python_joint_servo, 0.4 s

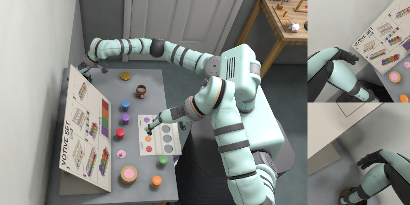R joints 75 59 -33 74 89 -85 37, 706 -310 882, 0 0 -100, 98 20 0, 72, tips 13 -3 104, 18 81 105, 3 82 105. L joints 150 71 -73 107 150 -126 115, 434 129 1193, 0 0 -100, -100 0 0, 81, tips 13 10 103, 18 -89 104, 3 -90 105. Torso joints 123. Camera 611 512 1881, -18 -56 -81, -98 14 12
right.servo_j([1.312, 1.033, -0.570, 1.296, 1.561, -1.492, 0.647])
right.gripper.move(0.072)
right.move_thumb(0.013, -0.003, 0.104)
right.move_index(0.018, 0.081, 0.105)
right.move_middle(0.003, 0.082, 0.105)
left.servo_j([2.617, 1.247, -1.268, 1.868, 2.610, -2.202, 2.005])
left.gripper.move(0.081)
left.move_thumb(0.013, 0.010, 0.103)
left.move_index(0.018, -0.089, 0.104)
left.move_middle(0.003, -0.090, 0.105)
torso.move(0.123)

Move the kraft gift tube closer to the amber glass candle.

right.servo_j([1.309, 1.046, -0.569, 1.288, 1.550, -1.491, 0.672])
right.move_thumb(0.013, -0.003, 0.105)
right.move_index(0.018, 0.081, 0.106)
right.move_middle(0.003, 0.081, 0.105)
left.servo_j([2.619, 1.247, -1.269, 1.867, 2.612, -2.203, 2.007])
